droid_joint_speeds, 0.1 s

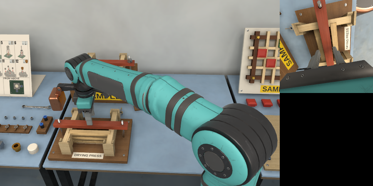R joints -38 0 105 0 76 -47, 521 362 118, 0 0 -100, -100 8 0, 41. Camera -200 213 802, 78 -5 -63, -8 -100 -2

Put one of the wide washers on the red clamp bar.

[0.41, 0.07, -0.08, 0.00, 0.01, -1.86, 0.62]
